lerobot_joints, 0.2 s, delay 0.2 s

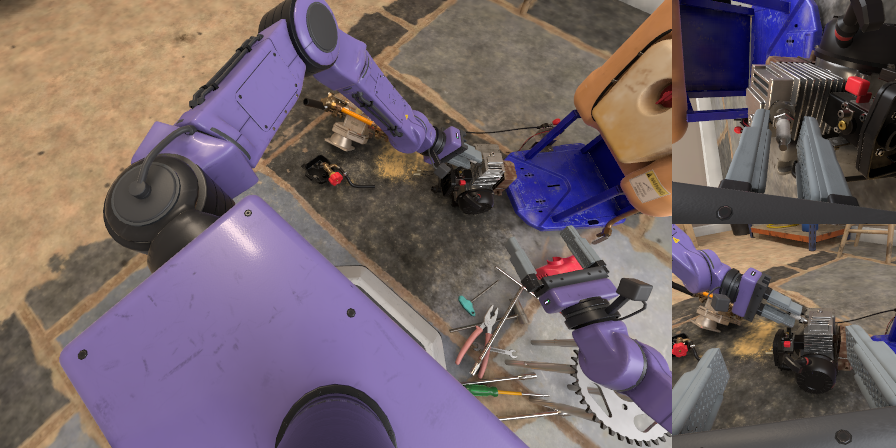R joints 112 62 29 126 107 -34 -18, 478 -114 305, 60 77 -20, 80 -59 11, 94. L joints 95 24 33 78 -91 27 94, 651 88 182, 59 -66 -47, -29 37 -88, 24. Torso joints 116. Camera 92 39 806, 28 26 -92, 69 -73 0
{"right_j1.pos": 112.2, "right_j2.pos": 61.6, "right_j3.pos": 29.5, "right_j4.pos": 126.0, "right_j5.pos": 107.2, "right_j6.pos": -33.8, "right_j7.pos": -18.0, "right_grip.pos": 100, "left_j1.pos": 95.4, "left_j2.pos": 23.6, "left_j3.pos": 33.4, "left_j4.pos": 77.9, "left_j5.pos": -91.0, "left_j6.pos": 27.1, "left_j7.pos": 93.9, "left_grip.pos": 26, "t1.pos": 115.6}

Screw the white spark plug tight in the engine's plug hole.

{"right_j1.pos": 112.2, "right_j2.pos": 61.6, "right_j3.pos": 29.5, "right_j4.pos": 126.0, "right_j5.pos": 107.2, "right_j6.pos": -33.8, "right_j7.pos": -18.0, "right_grip.pos": 100, "left_j1.pos": 95.7, "left_j2.pos": 23.0, "left_j3.pos": 32.5, "left_j4.pos": 77.7, "left_j5.pos": -91.5, "left_j6.pos": 28.0, "left_j7.pos": 153.2, "left_grip.pos": 19, "t1.pos": 115.6}
